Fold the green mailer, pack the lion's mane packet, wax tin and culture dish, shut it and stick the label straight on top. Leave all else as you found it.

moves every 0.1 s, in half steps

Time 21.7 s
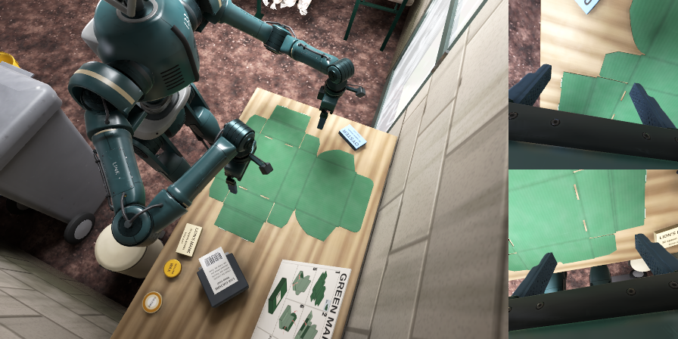C563 R489697344500600501459501409110e434651293 L562715412500600500459500409110e519680470

hold
hold
hold
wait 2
B496498495
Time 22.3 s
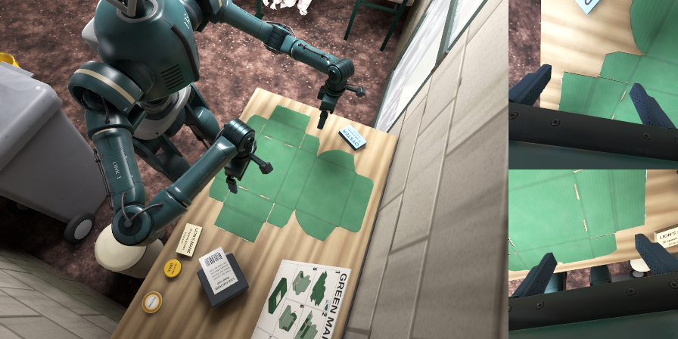C563 R489697344500600501459501409110e434651293 L562715412500600500459500409110e519680470

B492496488
B491495486
hold
hold
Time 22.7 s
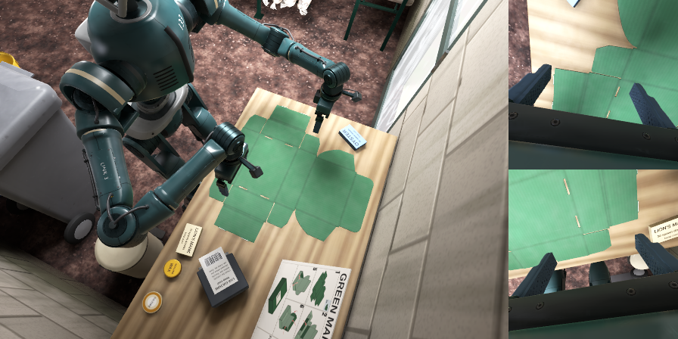C563 R483697342501600501456501410110e426651293 L558715407500600500456500410110e517680467

hold
B500500500
R497500503502502500500
R497504512508506500500
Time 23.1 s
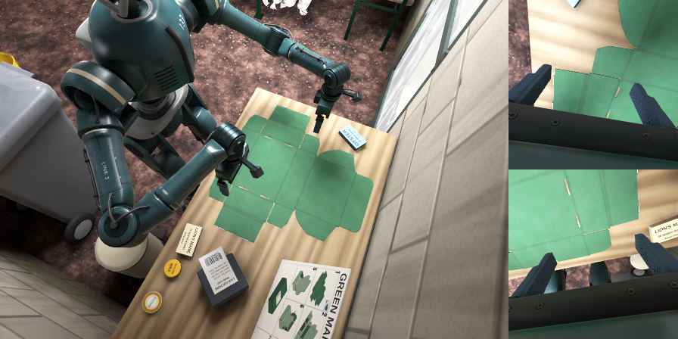C563 R483697342500600501456501410110e427651293 L559715407500600500456500410110e518680467

R498508524514510502500
R495508536518516503500e496504499
R492508547523522506500e497498497
R490508557531528508500e494502499
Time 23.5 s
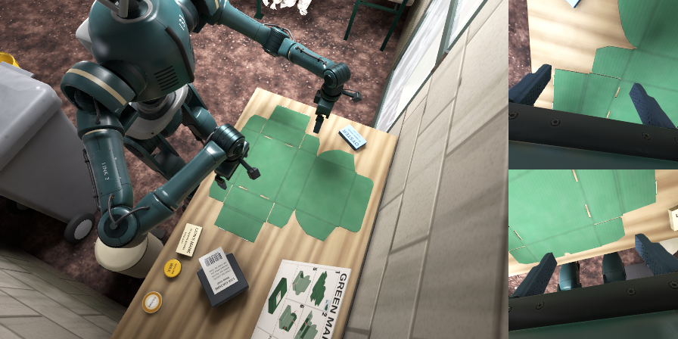C563 R482699348500599512448510415110e426652293 L559715407500600500456500410110e518680467

R489506567538534512500e492510500
R487502577541540517500e488512497
R487492581546546520500e488510499
R490482586551550527500e488512499
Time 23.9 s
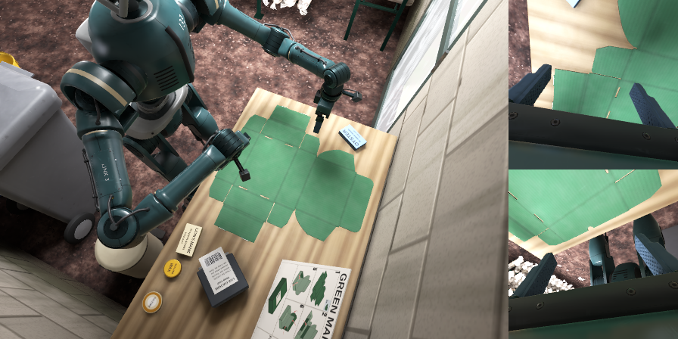C563 R480699365497590543423526442110e424654292 L559715407500600500456500410110e518680467

R498466590556556533500e490510499
R505450592560560538500e488512499
R514436584563562545500e489514501
R522424574566566556500e487514501
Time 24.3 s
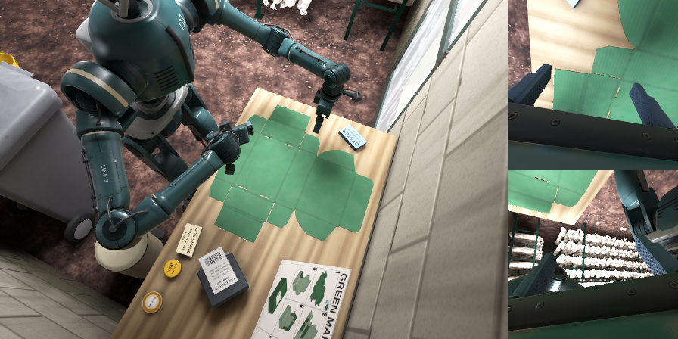C563 R480691381501568574403519484110e422657292 L559715407500600500456500410110e517680467

R534418560568568565500e487514501
R547416543572568572500e485514500
R560420524574570581500e485514500
R572430500578570590500e484514500
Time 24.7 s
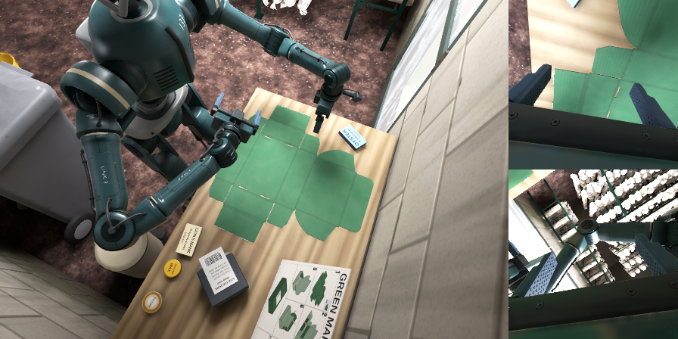C563 R491672393525524594416457533110e420659292 L559715407500600500456500410110e517680467

R580446479580568593500
R587462458581566597500
R587474442583564594500
R585490427584564592500
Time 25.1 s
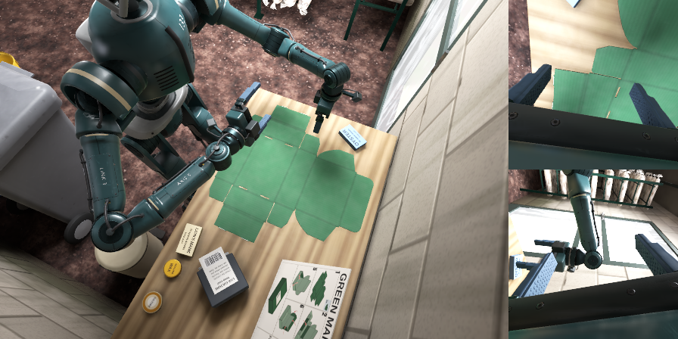C563 R508664385562500579481403515110e417662293 L559715407500600500456500410110e518680467

R572512419583562589500
R559534414583562589500
R542558416581562589500
R523580419577562588500
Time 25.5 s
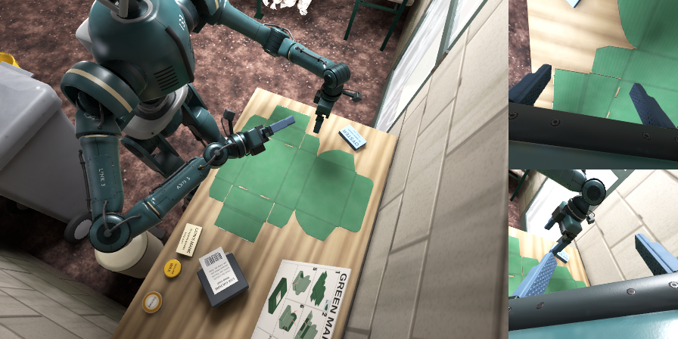C563 R520671367588512545535420452110e415664293 L559715407500600500456500410110e518680467

R500596426571562584500e491508502
R477602436566562583500e494504500
R458602448558560579500e494504500
R442600458551560575500e496504501
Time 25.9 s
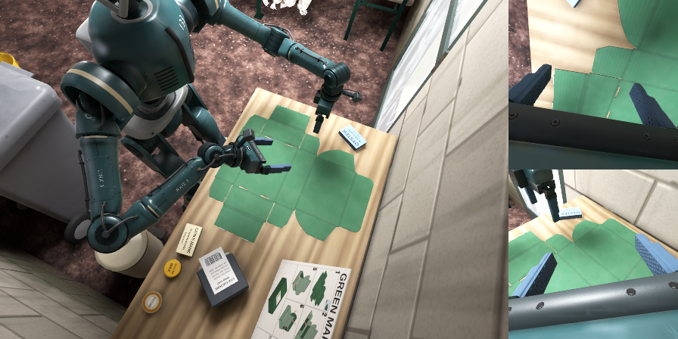C563 R517689355587545522537471411110e413665293 L559715407500600500456500410110e518680467

R428596467543558573500
R415586478537554571500
R409574485531550566500
R408558489522544559500
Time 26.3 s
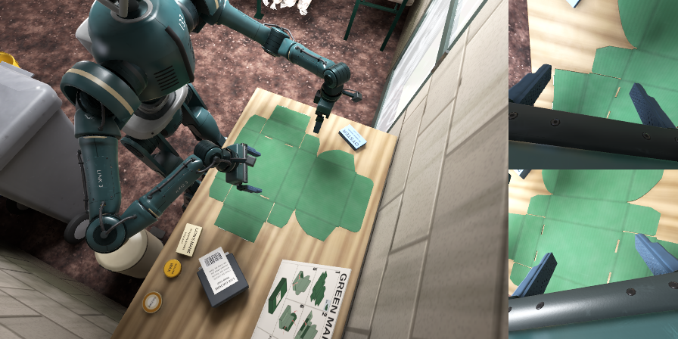C563 R498709348557582509495514401110e411666293 L559715407500600500456500410110e517680467

R409548493517540556500
R412536496512536551500
R420526498509530546500
R428518498506526541500
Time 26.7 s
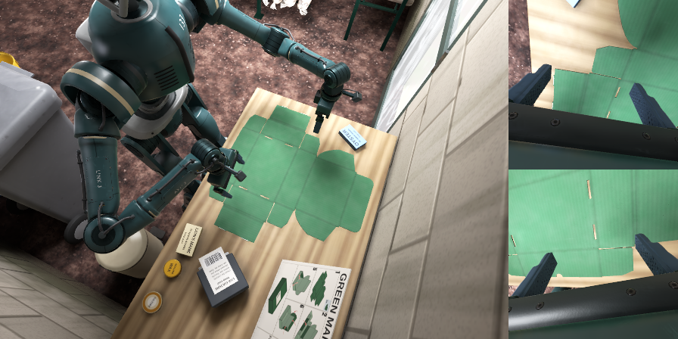C563 R479717347525597506463516409110e410667293 L559715407500600500456500410110e517680467

R438512499504522534500
R451506500501516527500
R463502499499512520500
R475502500499508512500
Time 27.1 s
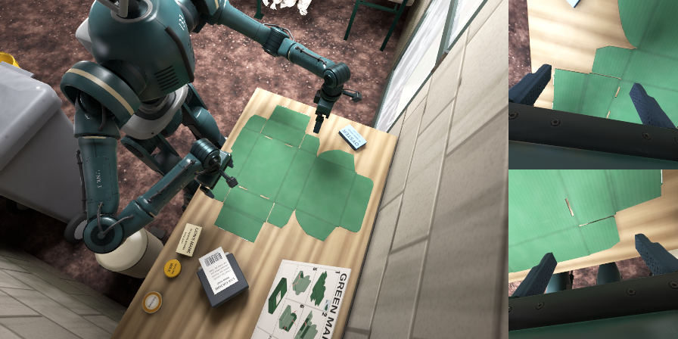C563 R469719347507600506449509414110e410667293 L559715407500600500456500410110e517680467

R487502501500504506500
hold
hold
R500500500500498500460 L459502514500496500460e496504540
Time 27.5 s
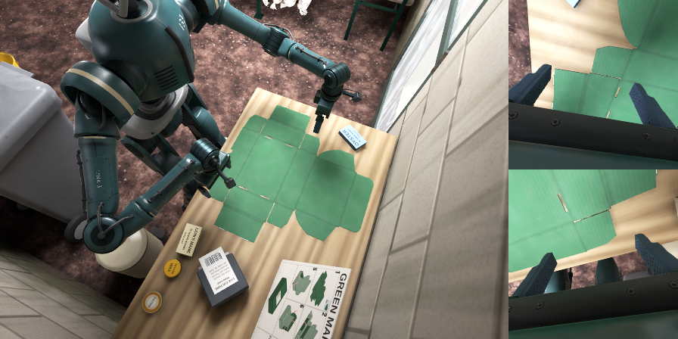C563 R467719347503600506446506416110e410667293 L559715407500600500456500410110e517680467

L416506530498494501500e492504579
L393510539498494501500e490498595
R500500500 L393510539497492503500e494486589
L396510537497492503500e494478581
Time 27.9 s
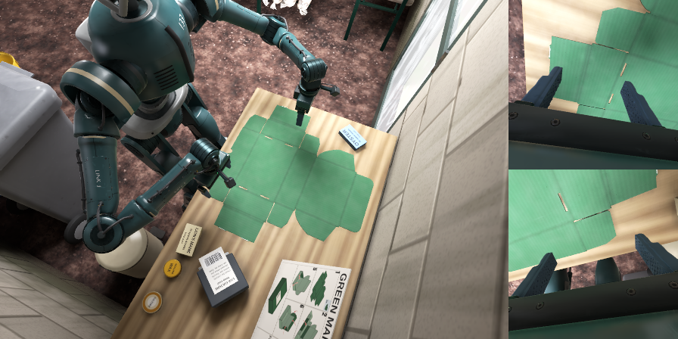C563 R467719347503600506447506415109e410667293 L540716414500600498461498408078e516679484

L394510537497492503500e486488571
L394508537497492503500
L393510539499492504500
L396508537499494504500
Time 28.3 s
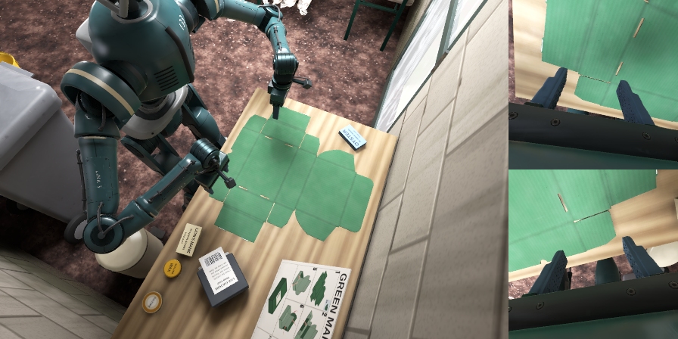C563 R467719347503600506447506415073e410667293 L518718422499600496466495406070e512679497

L402508535499494504500
L436504523
L477502509500498502500
hold
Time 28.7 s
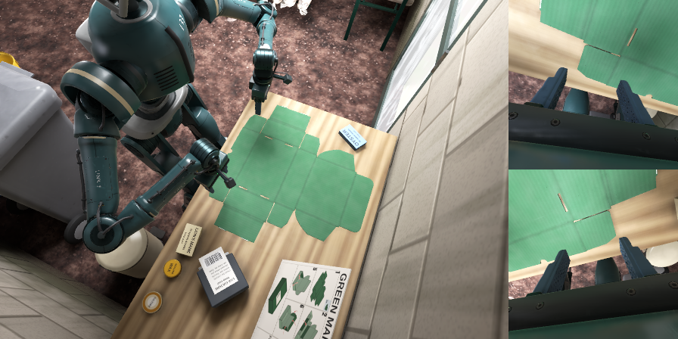C563 R467719347503600506447506415070e410667293 L504719427497600495469494405070e507680503

hold
R499542496 L499542498
R496584493 L497584497
R494606490500500502500 L497606497
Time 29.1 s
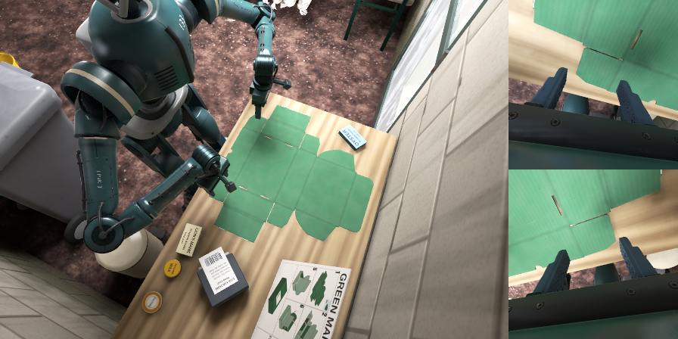C563 R466725347503600506447506415070e408669294 L504725426497600495469494405070e505683504

R496598491 L499598498
R499576496 L499576498
R500548498 L500548498
R500522498 L500524500
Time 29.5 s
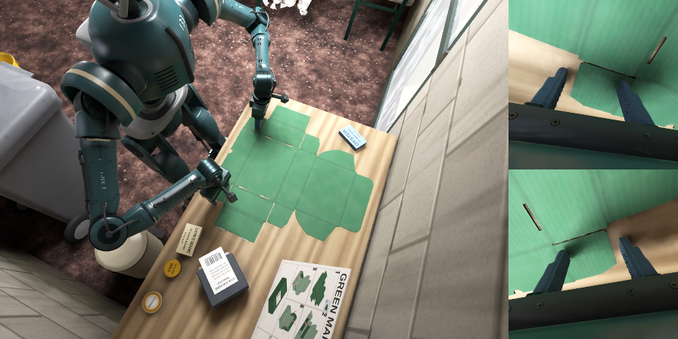C563 R465743345502600505447505415070e406675297 L504742425497600495469495405070e501687503

R500510500
hold
hold
R502506507 L497510495
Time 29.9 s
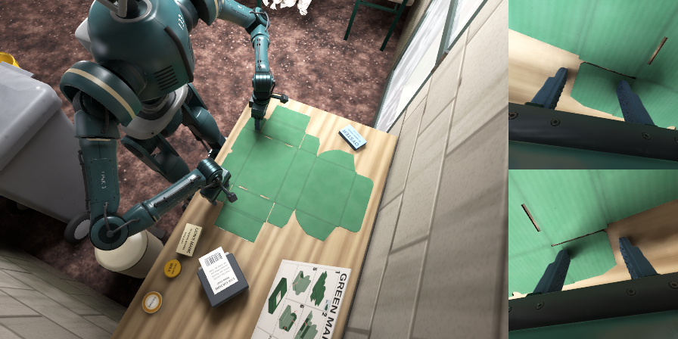C563 R465743345502600504447504415069e407675297 L504742426498600496469496405070e501687503

R504502516 L493504488
R507500522 L489504479
R508500525 L486504476
R508500518 L488504482
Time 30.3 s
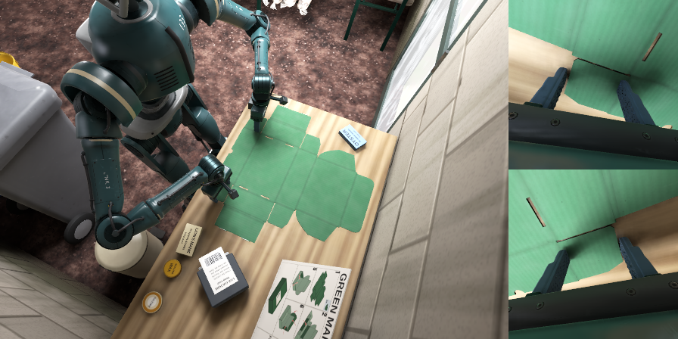C563 R466743348501600503447504415071e409677298 L503742423498600496469496405072e502689501

hold
hold
R504494509512500511500 L492498490502500517500
R504488509518502525496 L492490490509500531497
